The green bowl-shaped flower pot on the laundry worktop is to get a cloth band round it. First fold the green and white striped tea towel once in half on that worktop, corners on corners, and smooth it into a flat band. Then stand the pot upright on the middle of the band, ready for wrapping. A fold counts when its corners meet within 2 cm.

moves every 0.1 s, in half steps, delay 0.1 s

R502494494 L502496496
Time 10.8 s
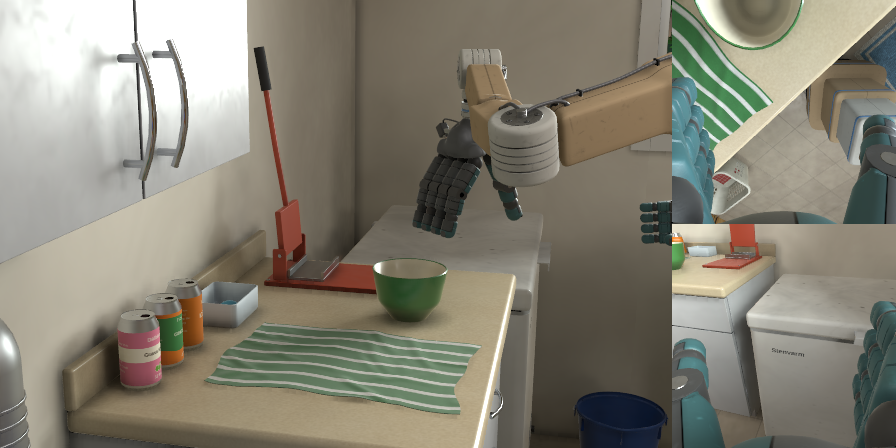C514 R705638806401513502502502600157t500404681i543593684m514593684r486593684l457593684e769585735 L562593660500600500586500552156t500597680i543407683m514407683r486407683l457407683e569549580

R502488496e490490507 L502490496
R502476496e489474509 L502478496e501498512
R502458496e492462506 L502462496e501482512
R502446494e504462496 L502448496e499470512
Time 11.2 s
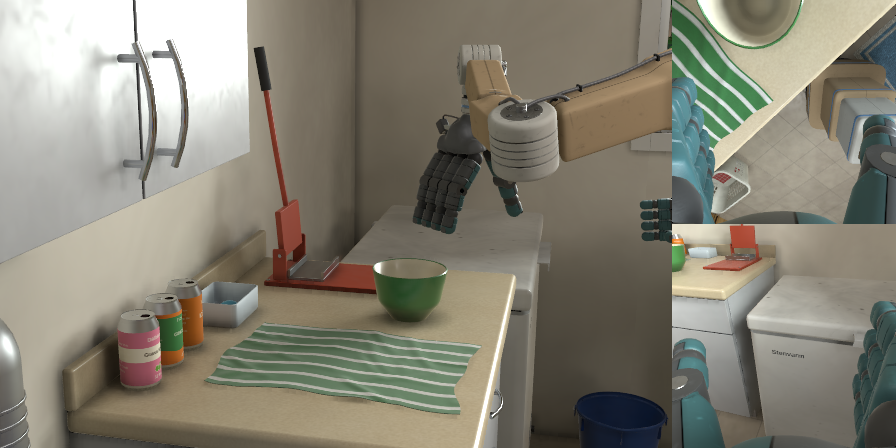C514 R704635806401513502502502600157t500404681i543593684m514593684r486593684l457593684e769583735 L562590660500600500586500552156t500597680i543407683m514407683r486407683l457407683e569547580

R502444494e506462494 L504446496e499468512
R502450494e496456502 L504452496e501474514
R502454496e487450511 L502456498e501478514
R500464496e471442524 L500466498e505488514
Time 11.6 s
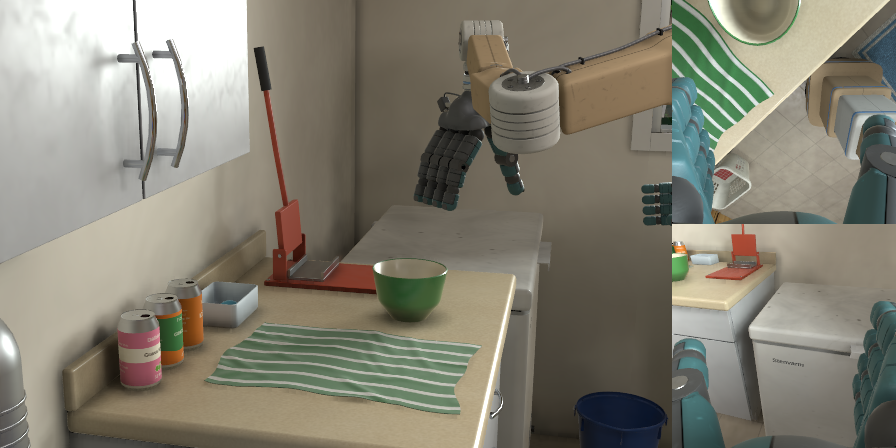C514 R705625806401513502502502600157t500404681i543593684m514593684r486593684l457593684e771576733 L562579660500600500586500552156t500597680i543407683m514407683r486407683l457407683e568537579

R500480496e469456524
L502496496
hold
hold
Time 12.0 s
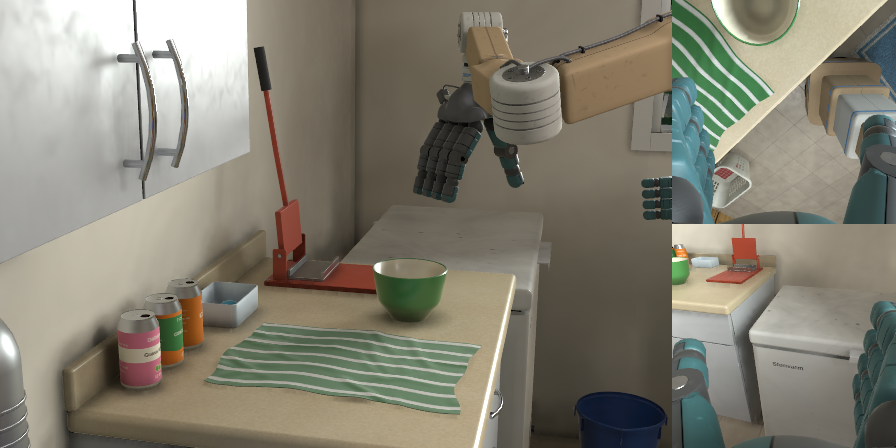C514 R704622806401513502502502600157t500404681i543593684m514593684r486593684l457593684e768568735 L562577660500600500586500551156t500597680i543407683m514407683r486407683l457407683e569534580

hold
L495508480496482500500t500498500i500502500m500502500r500502500l500502500
L486520465492462499500t500492500i500508500m500508500r500508500l500508500
L483526457492454497500t500488500i500512500m500512500r500512500l500512500
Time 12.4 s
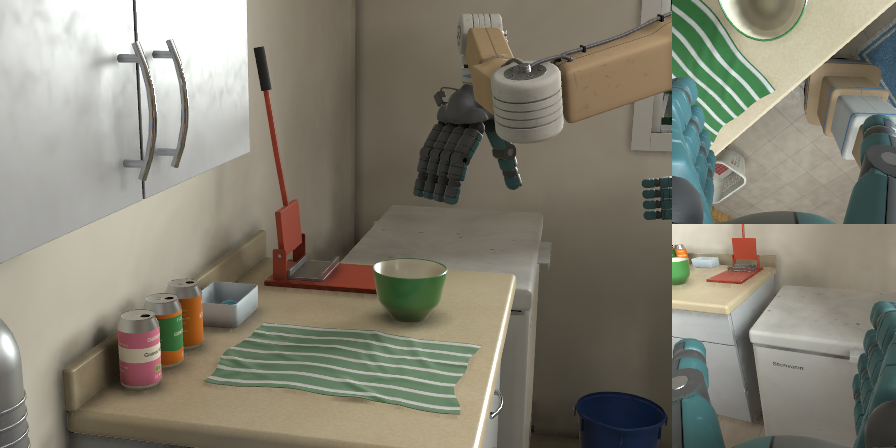C514 R705622806401513502502502600157t500404681i543593684m514593684r486593684l457593684e768568735 L561578657500600498581501559156t500595681i543408684m514408684r486408684l457408684e569533579

L483524455492454499500t500489500i500512500m500512500r500512500l500512500
L485524457492456501500t500490500i500511500m500511500r500511500l500511500
R502494496 L487524459492456501500t500490500i500511500m500511500r500511500l500511500
L489524459492456501500t500490500i500511500m500511500r500511500l500511500
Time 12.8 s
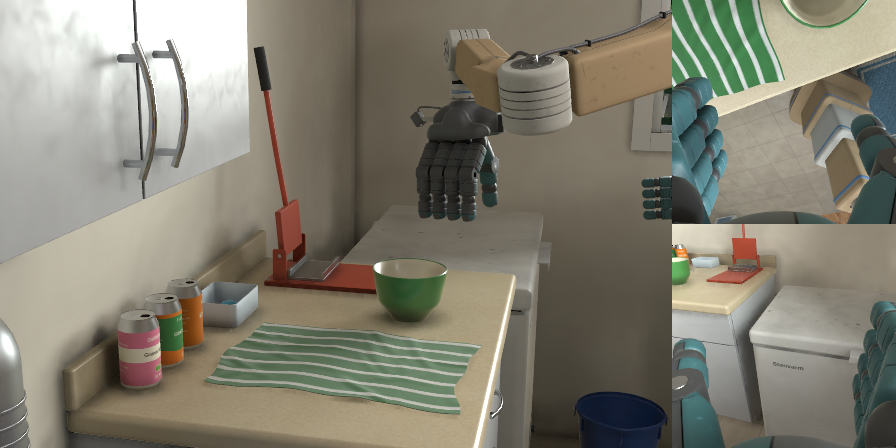C514 R704622806401513502502502600157t500404681i543593684m514593684r486593684l457593684e768568735 L557585649503600492556504583134t500583681i543423684m514423684r486423684l457423684e571530573

L487524459492456501500t500490499i500511500m500511500r500511500l500511500
L489526461492456503500t500491499i500511500m500511500r500511500l500511500
L489526461492456503500t500491499i500511500m500511500r500511500l500511500
L489524459492456503500t500490500i500511500m500511500r500511500l500511500
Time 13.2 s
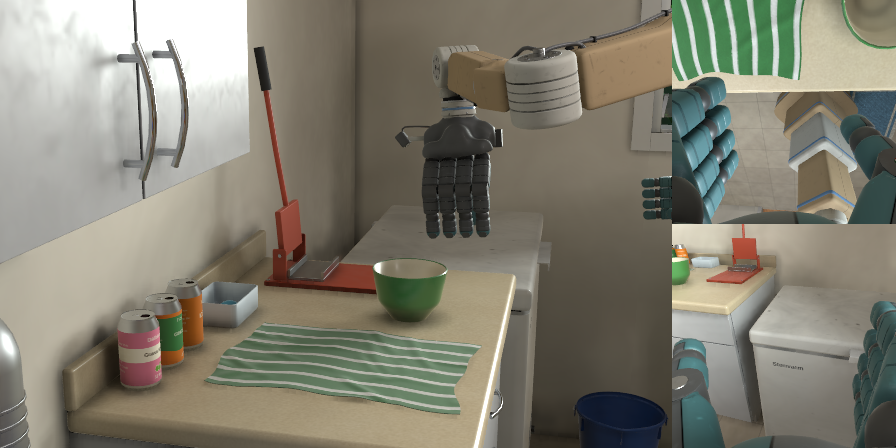C514 R704622806401513502502502600157t500404681i543593684m514593684r486593684l457593684e768568735 L554591641506599488525510596109t500572681i543436684m514436684r486436684l457436684e572528568

L491524458492456505500t500489500i500511500m500511500r500511500l500511500
L491526460492454505500t500489500i500511500m500511500r500511500l500511500
L491526460494456504500t500489500i500511500m500511500r500511500l500511500
L491524460494456506500t500489500i500512500m500512500r500512500l500512500
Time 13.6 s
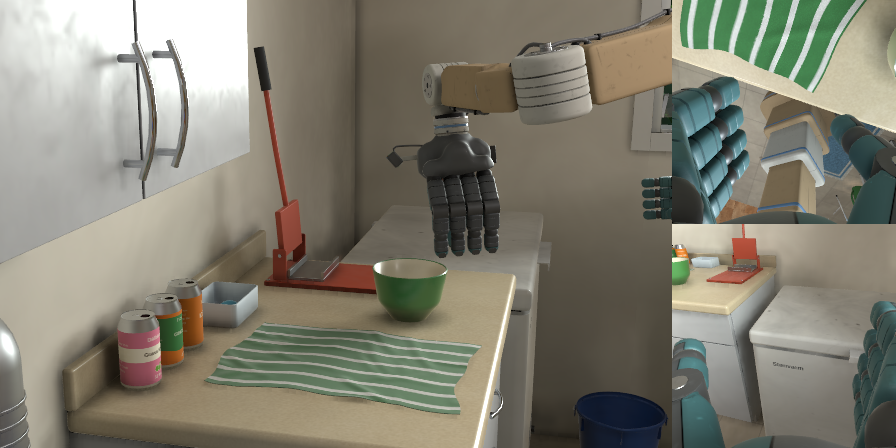C514 R704622806401513502502502600157t500404681i543593684m514593684r486593684l457593684e768568735 L551598632509599485490515598086t500561681i543449684m514449684r486449684l457449684e574526564

L491524460494456506500t500489500i500512500m500512500r500512500l500512500
L493524460494456506500t500489500i500513500m500513500r500513500l500513500
L493526460494456506500t500488500i500513500m500513500r500513500l500513500
L492526462496456506500t500488500i500506500m500506500r500506500l500506500
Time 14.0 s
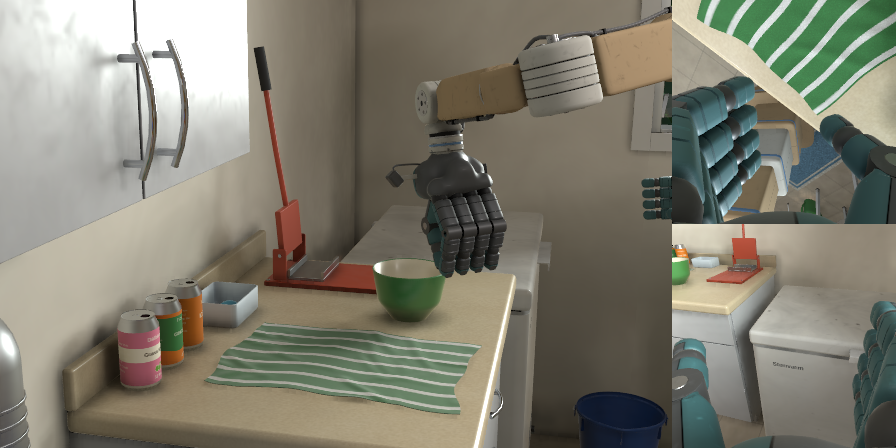C514 R704622806401513502502502600157t500404681i543593684m514593684r486593684l457593684e768568735 L549604624510598485457518589060t500550681i543464684m514464684r486464684l457464684e576523560

L492526462497456508500t500488500i500505500m500505500r500505500l500505500
L493524460497456508500t500488500
L495524460497456508500t500496499i500504499m500504499r500504499l500504499
L493524460499456508500t500498500i500501500m500501500r500501500l500501500
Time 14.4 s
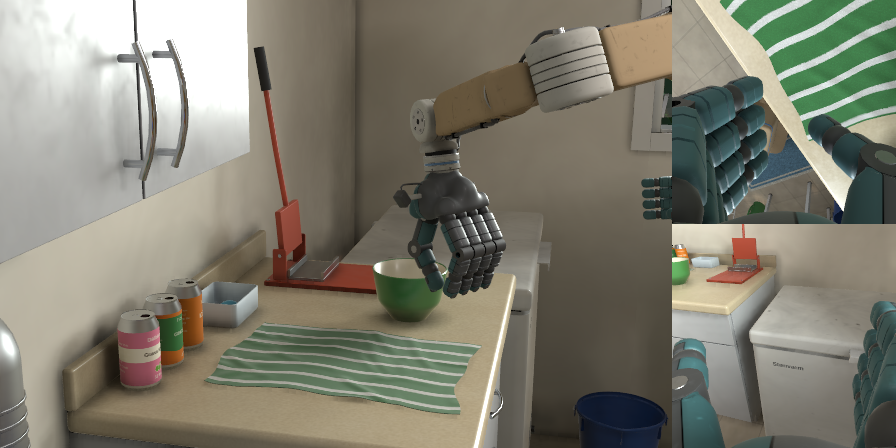C514 R704622806401513502502502600157t500404681i543593684m514593684r486593684l457593684e768568735 L547611616510598486429517569041t500538681i543470684m514470684r486470684l457470684e578520556

L491524460499456508500t500498500
L493522460499456508500t500493498i500502499m500502499r500502499l500502499
L493524460499456510500t500497500i500499500m500499500r500499500l500499500
L493522460499456510500t500498500i500501500m500501500r500501500l500501500
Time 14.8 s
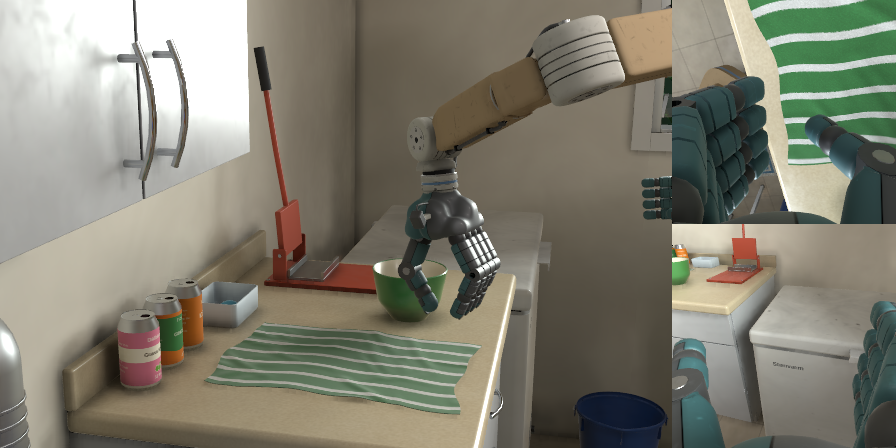C514 R704622806401513502502502600157t500404681i543593684m514593684r486593684l457593684e768568735 L544617608508599488409513540037t500534680i543472683m514472683r486472683l457472683e580517553

L493522460501456510500t500499500i500499500m500499500r500499500l500499500
L493522458501456510500t500499500
L493522458501456510500
L493520458503456510500
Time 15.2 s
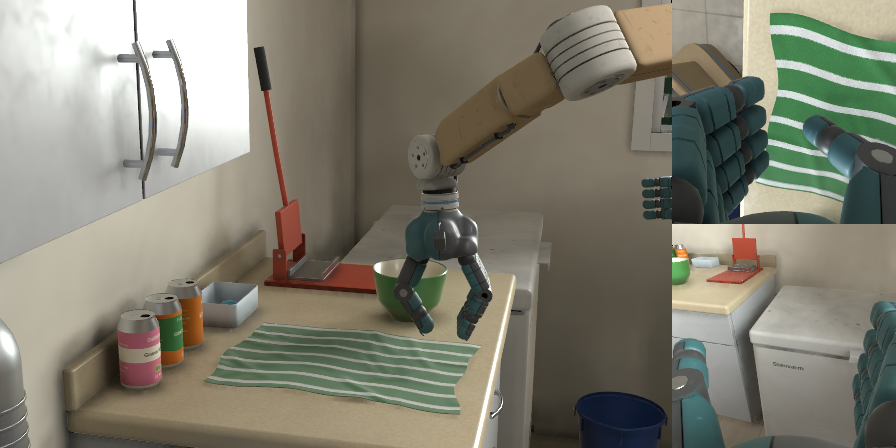C514 R704622806401513502502502600157t500404681i543593684m514593684r486593684l457593684e768568735 L542624599505599490400506508036t500533680i543471683m514471683r486471683l457471683e582515550

L493518458503456510500
L493518458503456512500
L493518456505456512500
L493514456505458512500
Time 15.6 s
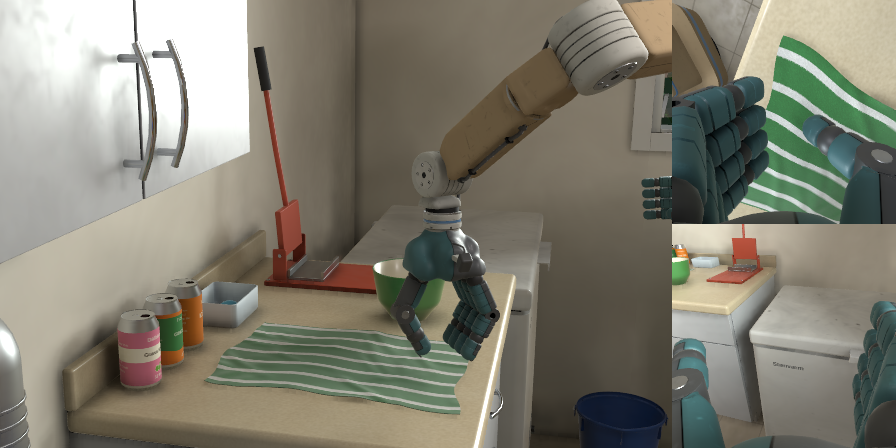C514 R704622806401513502502502600157t500404681i543593684m514593684r486593684l457593684e768568735 L540629591500600494403498474036t500533680i543471683m514471683r486471683l457471683e584512547

L491512456505458510500
L491512456507456512500
L493512458507460512500
L498504472505476508500
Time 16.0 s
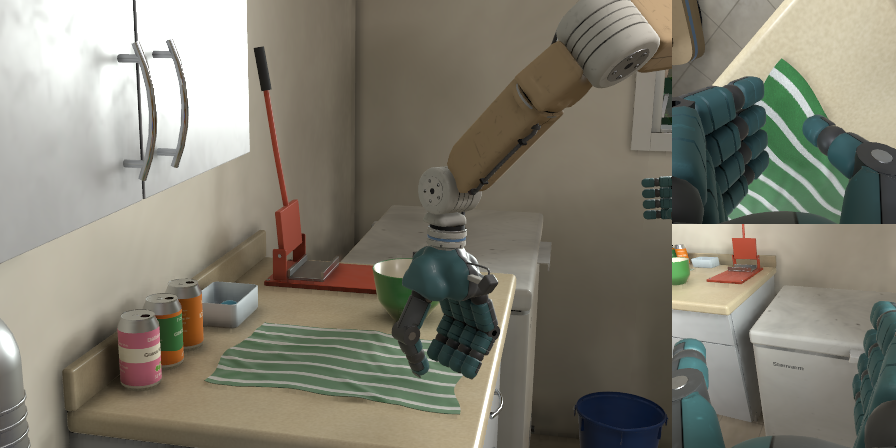C514 R704622806401513502502502600157t500404681i543593684m514593684r486593684l457593684e768568735 L537633582493600498417493444036t500533680i543471683m514471683r486471683l457471683e587509544

hold
hold
hold
L502496500500500500500
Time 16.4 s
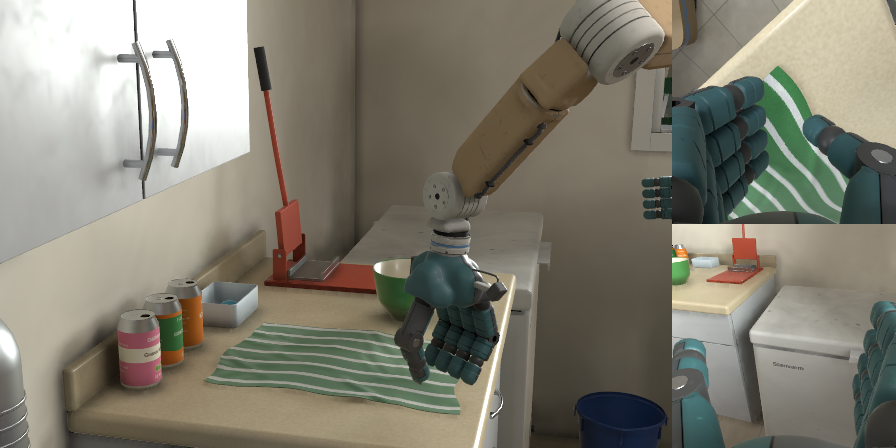C514 R704622806401513502502502600157t500404681i543593684m514593684r486593684l457593684e768568736 L536634579491600498422492438036t500533680i543471683m514471683r486471683l457471683e587508544

hold
L500506498500496498500
L496522498501490492500
L494536500505488488500
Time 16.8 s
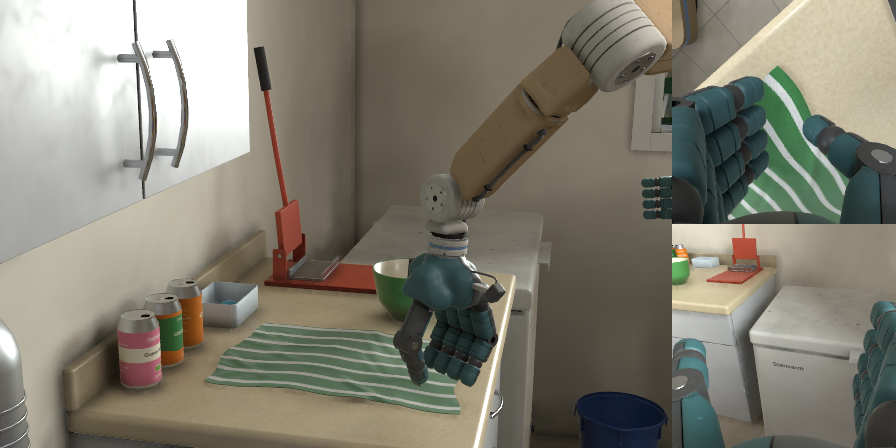C514 R704622806401513502502502600157t500404681i543593684m514593684r486593684l457593684e768568735 L536635579493600498423493437036t500533680i543471683m514471683r486471683l457471683e588510543

L494542502505486488500
L498532502503488490500
L502512502
hold
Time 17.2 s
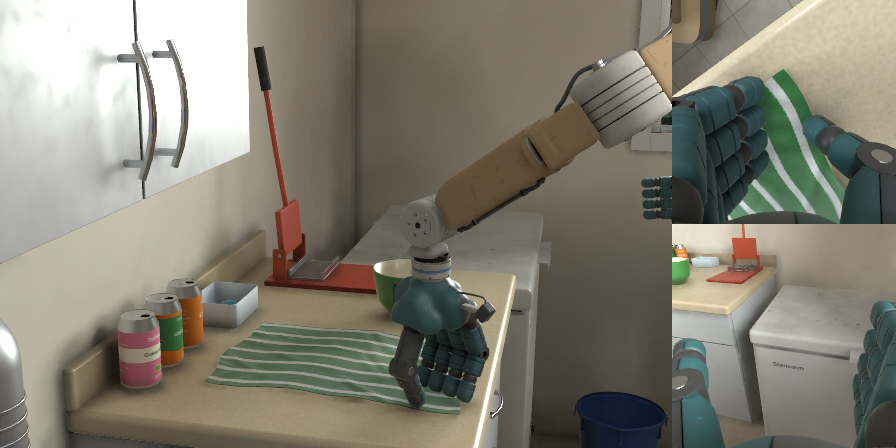C514 R704622805401513502502502600157t500404681i543593684m514593684r486593684l457593684e768568735 L535643580502600501429503430036t500533680i543471683m514471683r486471683l457471683e591529542

hold
hold
hold
hold
L504494498
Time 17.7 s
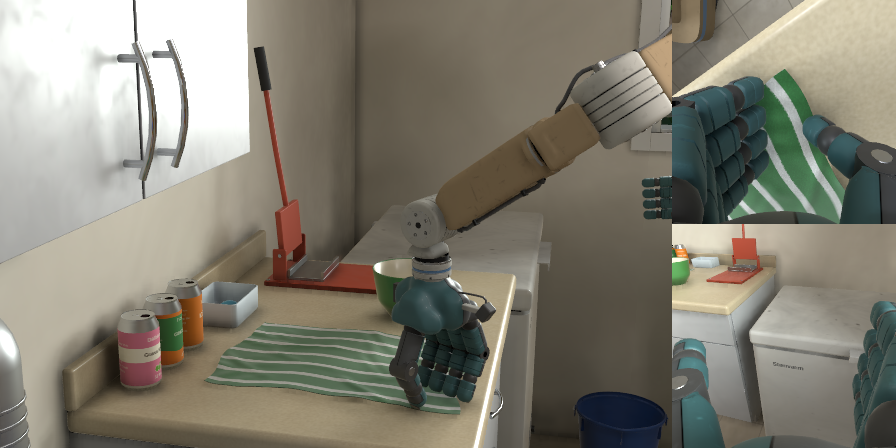C514 R704622806401513502502502600157t500404681i543593684m514593684r486593684l457593684e768568735 L535643580502600501429502430036t500533680i543471683m514471683r486471683l457471683e592529543

hold
L504494498
hold
hold
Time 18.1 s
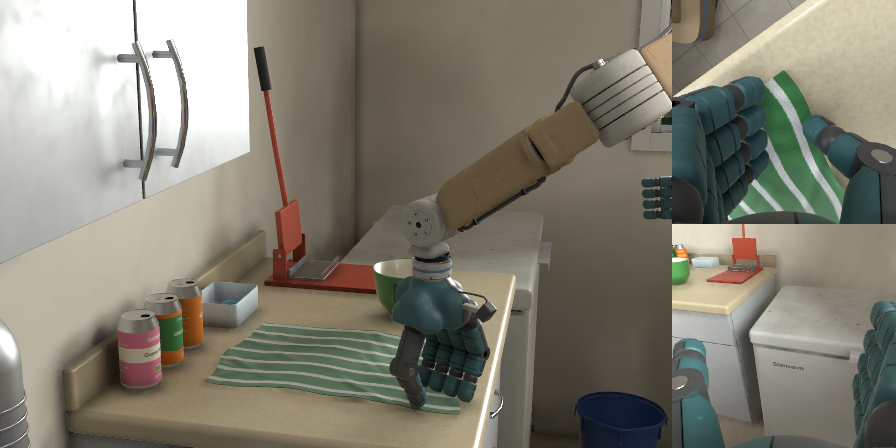C514 R704622806401513502502502600157t500404681i543593684m514593684r486593684l457593684e768568736 L535643580502600501429502430036t500533680i543471683m514471683r486471683l457471683e592528542

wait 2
L502498500
L504500500
L504502500
hold
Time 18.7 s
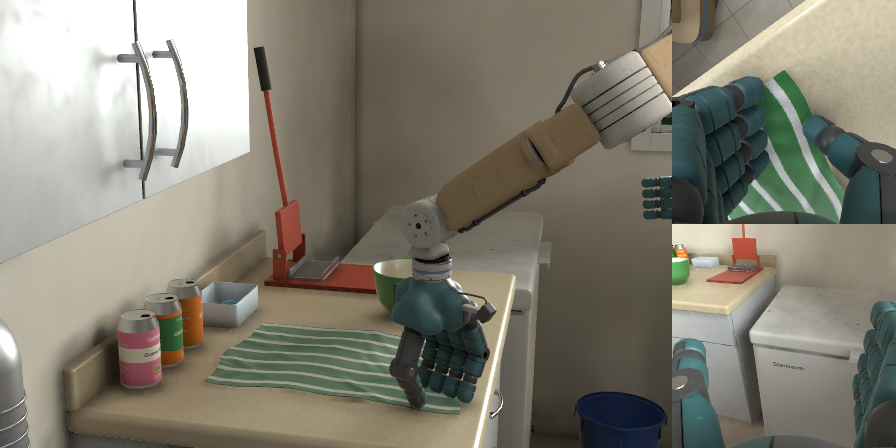C514 R704622806401513502502502600157t500404681i543593684m514593684r486593684l457593684e768568736 L535643580502600501429502430036t500533680i543471683m514471683r486471683l457471683e592529542

L502500498
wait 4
L504500498
hold
L504500500t500499501
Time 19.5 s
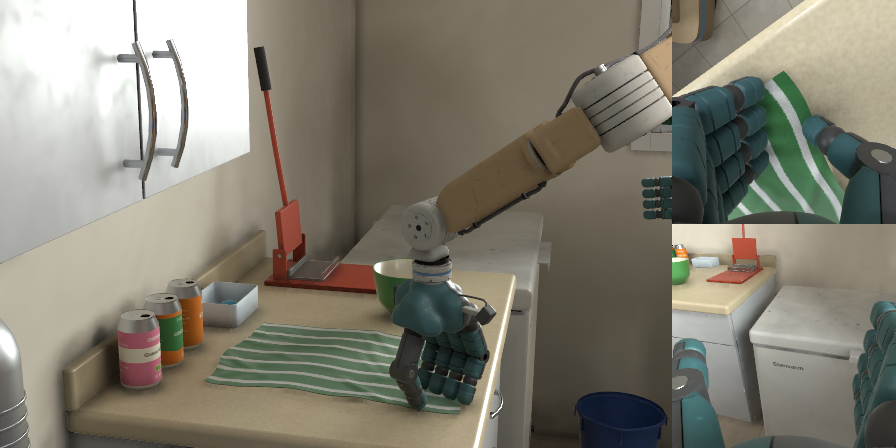C514 R704622806401513502502502600157t500404681i543593684m514593684r486593684l457593684e768568735 L535644580501600501429502430036t500533680i543471683m514471683r486471683l457471683e592530543

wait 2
Lt500500501
hold
Lt500498500i500501500m500501500r500501500l500501500
Lt500494500i500505500m500505500r500505500l500505500
L506500502
L510500505i500505500m500505500r500505500l500505500
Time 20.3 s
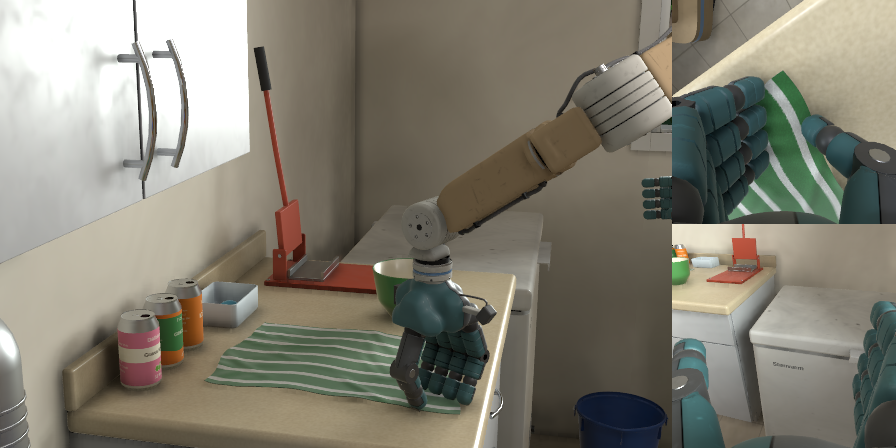C514 R704622806401513502502502600157t500404681i543593684m514593684r486593684l457593684e768568735 L535644580501600501429501430033t500531681i543472683m514472683r486472683l457472683e592530543

L510500505t500495500i500504500m500504500r500504500l500504500
L510500503t500495500i500504500m500504500r500504500l500504500
L508500503t500495500i500504500m500504500r500504500l500504500
L508500503t500495500i500504500m500504500r500504500l500504500
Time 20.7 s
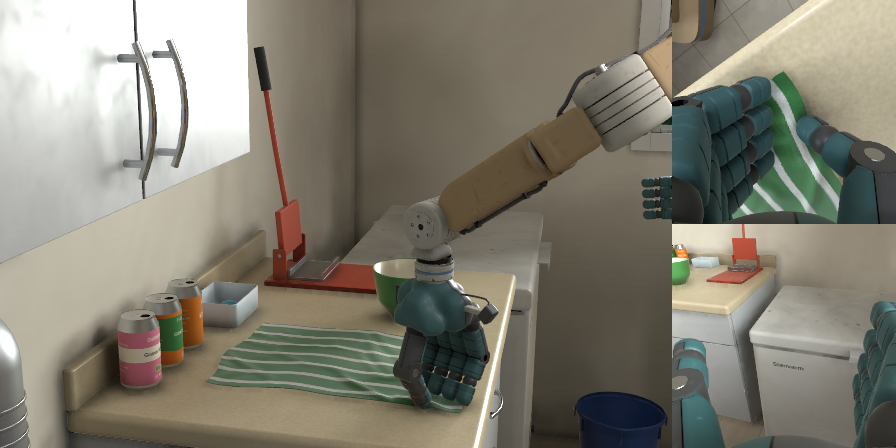C514 R704622806401513502502502600157t500404681i543593684m514593684r486593684l457593684e768568735 L536644581501600501429501430022t500526680i543478683m514478683r486478683l457478683e592530542

L510500505t500495500i500504500m500504500r500504500l500504500
L510498503t500495500i500504500m500504500r500504500l500504500
L508500503i500504500m500504500r500504500l500504500
L508500503t500496500i500504500m500504500r500504500l500504500
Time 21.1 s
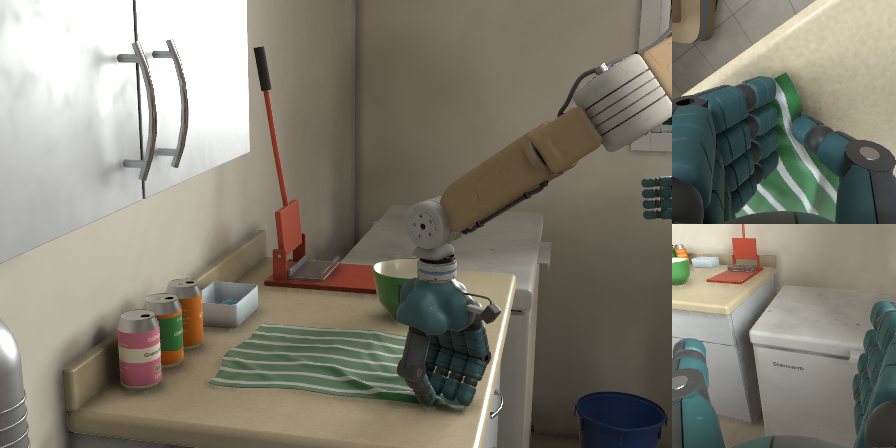C514 R704622806401513502502502600157t500404681i543593684m514593684r486593684l457593684e768568735 L537644581501600501429501430012t500521680i543483683m514483683r486483683l457483683e592530542

L510500505t500496500i500504500m500504500r500504500l500504500
Lt500496500i500504500m500504500r500504500l500504500
Lt500496500i500504500m500504500r500504500l500504500
Lt500496500i500504500m500504500r500504500l500504500
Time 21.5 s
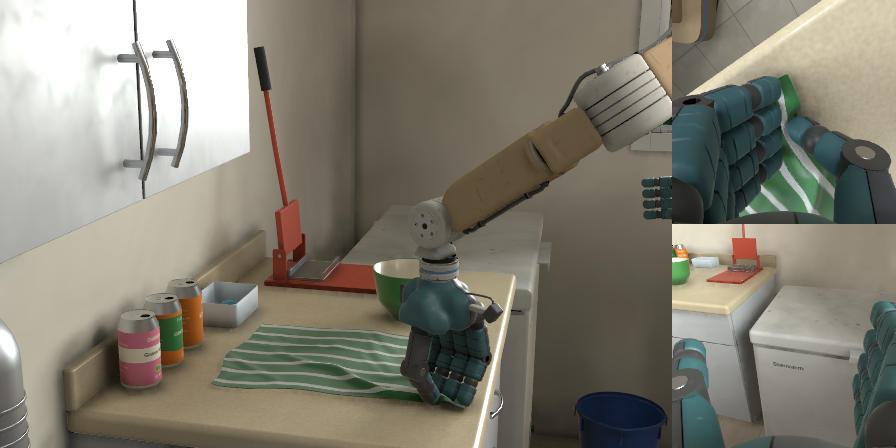C514 R704622806401513502502502600157t500404681i543593684m514593684r486593684l457593684e768568735 L538644582501600501429501430004t500517680i543487683m514487683r486487683l457487683e592530542

Li500504500m500504500r500504500l500504500
Lt500496500i500504500m500504500r500504500l500504500
L504498500i500505500m500505500r500505500l500505500
Lt500501500i500505500m500505500r500505500l500505500
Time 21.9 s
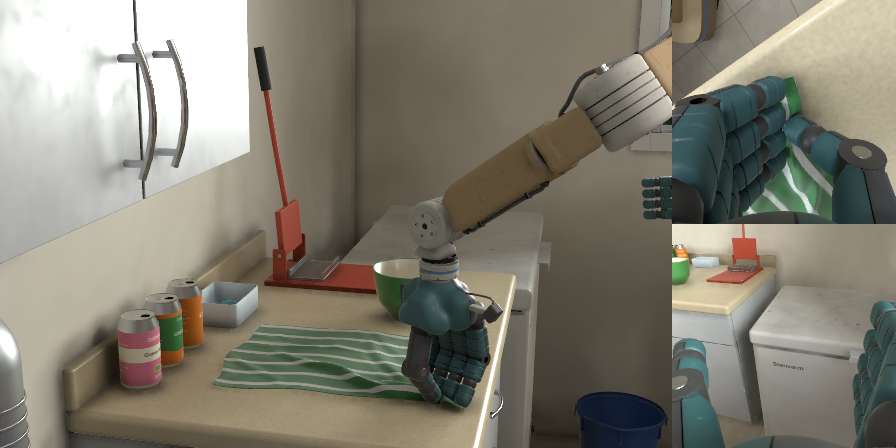C514 R704622806401513502502502600157t500404681i543593684m514593684r486593684l457593684e768568735 L538644582501600501429502430000t500515680i543492684m514492684r486492684l457492684e592530542

L504486504500498500500t500498499i500501499m500501499r500501499l500501499
L507466512500494500500t500495499i500502499m500502499r500502499l500502499
L509450521500490500500
L512444527500488500500
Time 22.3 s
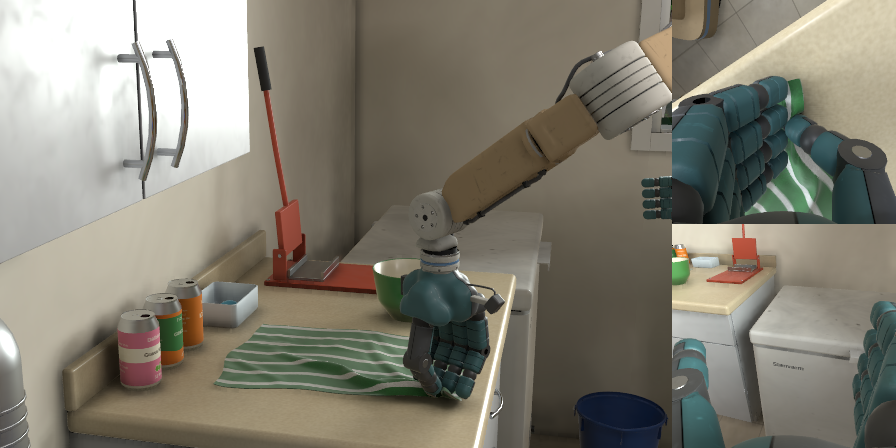C514 R704622805401513502502502600157t500404681i543593684m514593684r486593684l457593684e768568735 L538640584501600501431502428000t500515681i543493684m514493684r486493684l457493684e591526542

L514446535500484500500
L519448547500476500500
L520450557500472498500
L520450561500470498500
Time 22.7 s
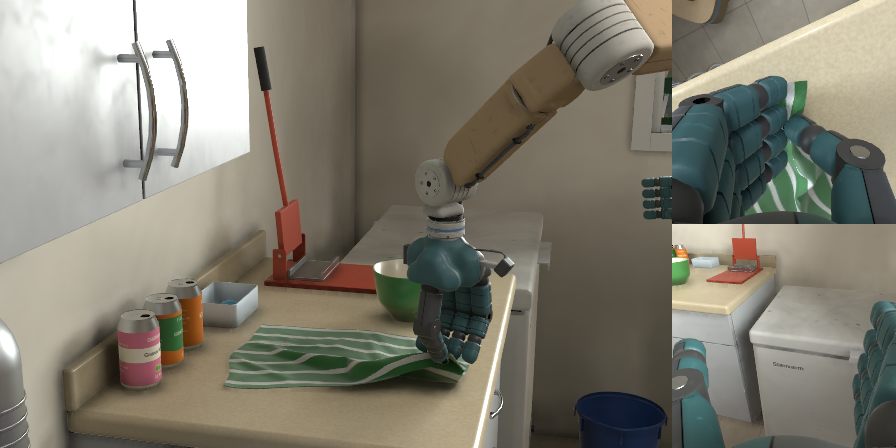C514 R704622806401513502502502600157t500404681i543593684m514593684r486593684l457593684e768568736 L541629593501600501442501418000t500515681i543493684m514493684r486493684l457493684e585510546

L522458565500468500500
L522472565500468500500
L522486567500468500500
L522496569500466500500
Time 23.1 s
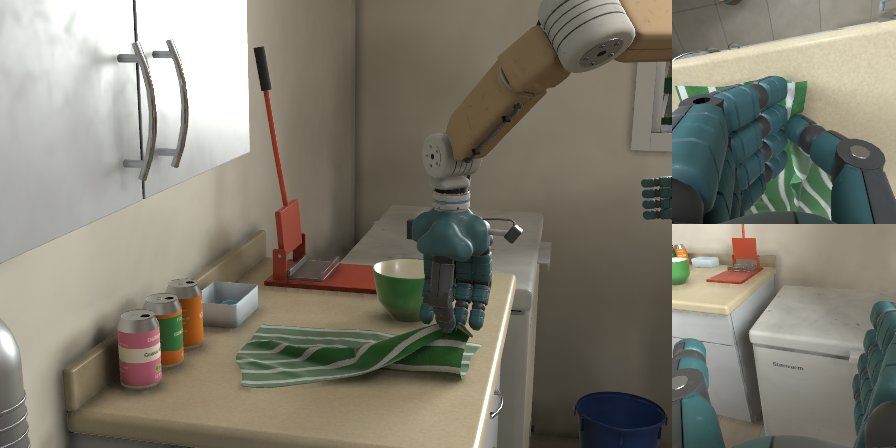C514 R704622806401513502502502600157t500404681i543593684m514593684r486593684l457593684e768568735 L545622608501600501464501407000t500514681i543493684m514493684r486493684l457493684e581505551

L520504567500468500500
L518510567500470502500
L518516565500474502500
L518524561500480500500
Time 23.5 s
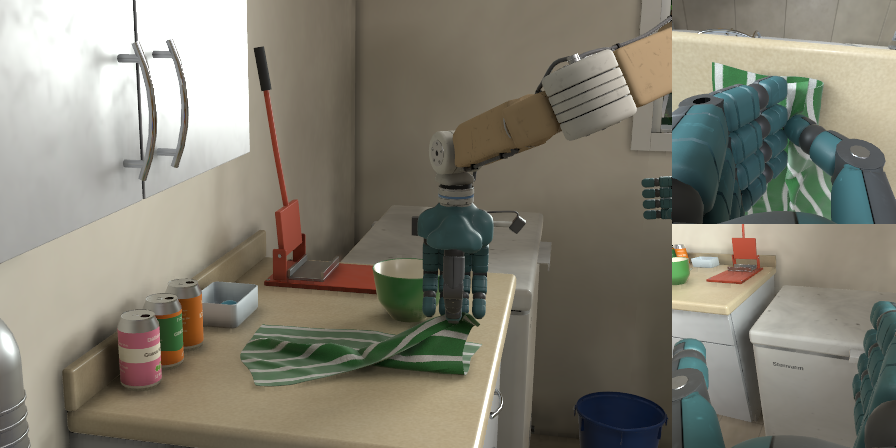C514 R704622806401513502502502600157t500404681i543593684m514593684r486593684l457593684e768568735 L549624623500600500487500401000t500514681i543493684m514493684r486493684l457493684e584528551

L518530557500484500500
L518532555500484502500
L513524541500488502500
L507508520
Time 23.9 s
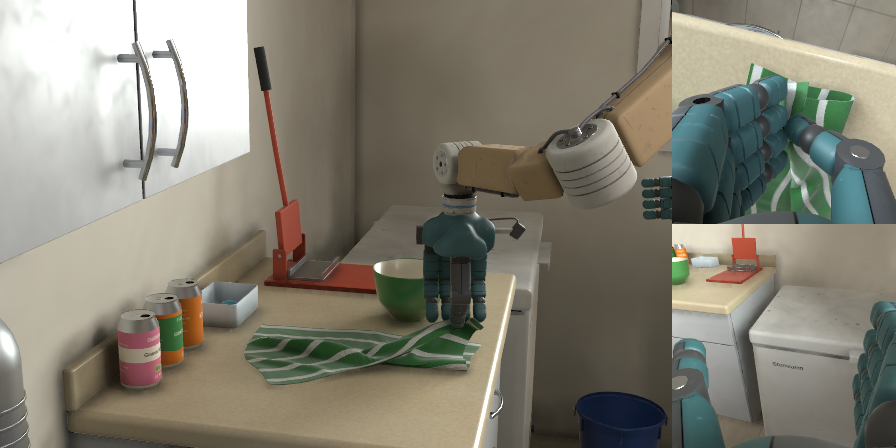C514 R704622806401513502502502600157t500404681i543593684m514593684r486593684l457593684e768568735 L552631636500600500500500400000t500514681i543493684m514493684r486493684l457493684e588553560

L504498502
L504496496502500500500
hold
hold
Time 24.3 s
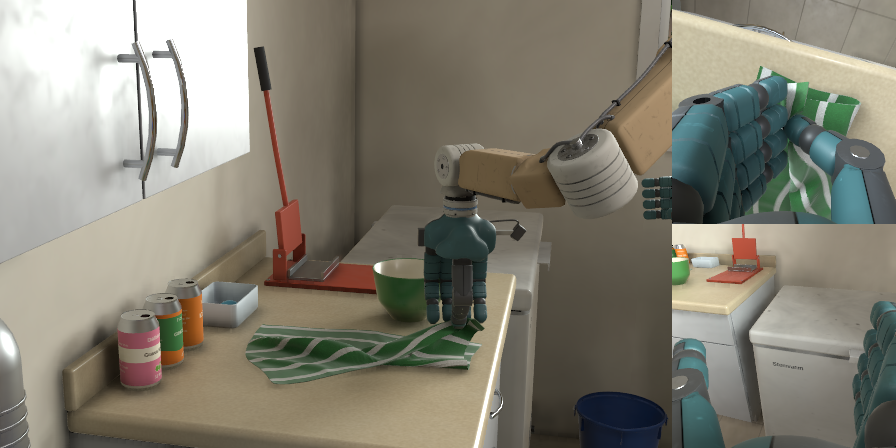C514 R705622806401513502502502600157t500404681i543593684m514593684r486593684l457593684e768568735 L552632637500600500501500400000t500514681i543493684m514493684r486493684l457493684e590557562

hold
L495484480
L492472462
L491468450
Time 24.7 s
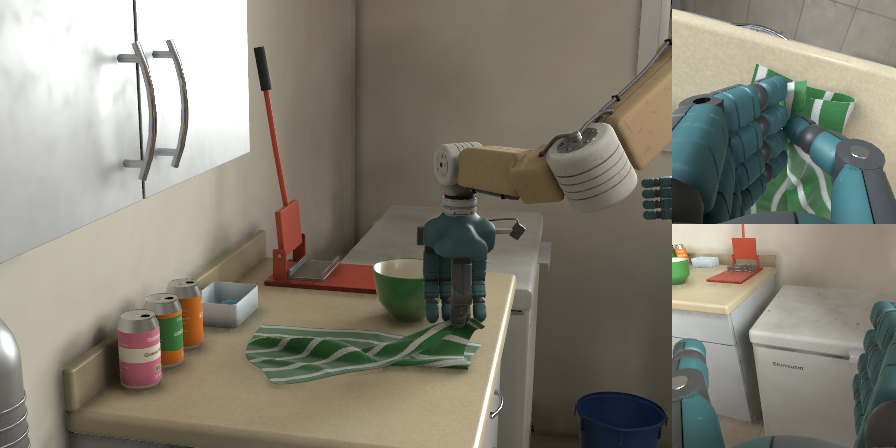C514 R704622806401513502502502600157t500404681i543593684m514593684r486593684l457593684e768568735 L551630634500600500501500400000t500514681i543493684m514493684r486493684l457493684e589554561

L491472448
L489476451
L489480455
L494486470
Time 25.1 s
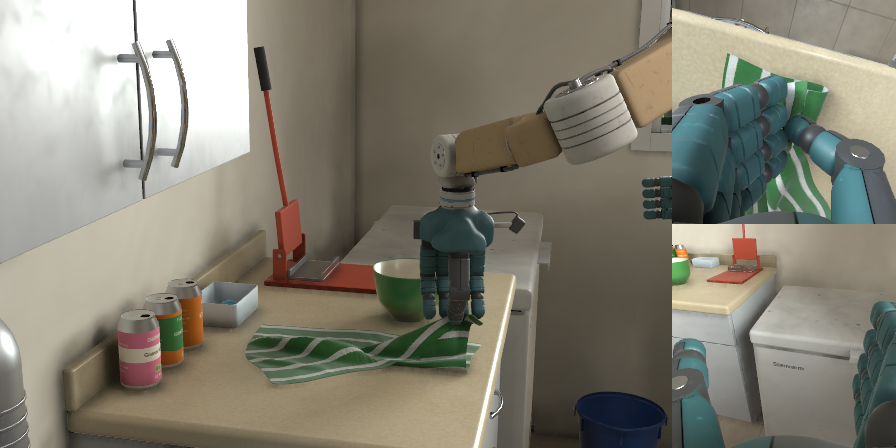C514 R705622806401513502502502600157t500404681i543593684m514593684r486593684l457593684e768568735 L549625624500600501501501400000t500514681i543493684m514493684r486493684l457493684e585536553

hold
hold
hold
L507512514
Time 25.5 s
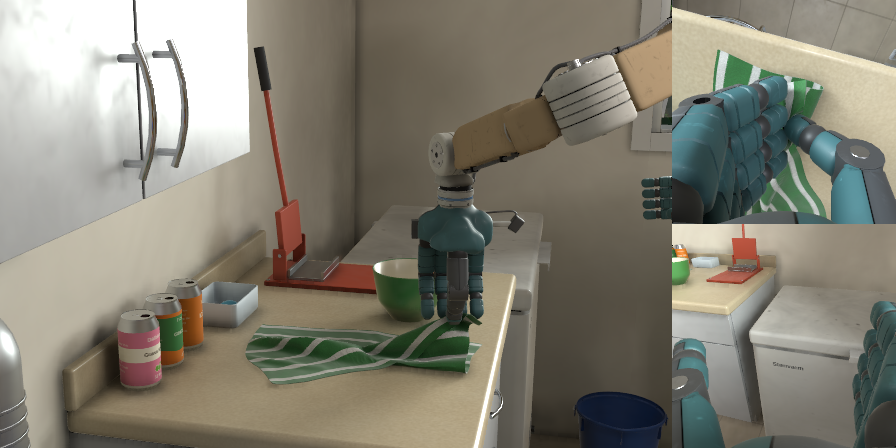C514 R704622806401513502502502600157t500404681i543593684m514593684r486593684l457593684e768568735 L548625622500600501501501400000t500514681i543493684m514493684r486493684l457493684e584530551

L510528529
L512536533
L510536529
L510536523
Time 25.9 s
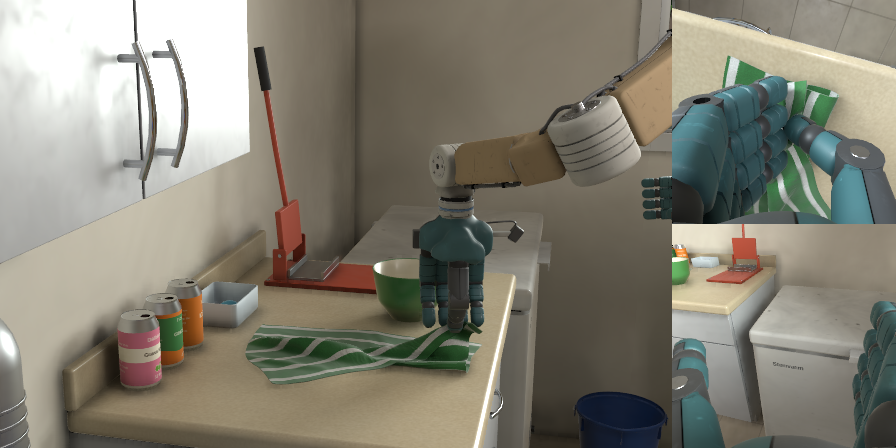C514 R704622806401513502502502600157t500404681i543593684m514593684r486593684l457593684e768568735 L549631627501600500501500400000t500514681i543493684m514493684r486493684l457493684e587544554

L509534517
L509530511
L505524508
L502514504
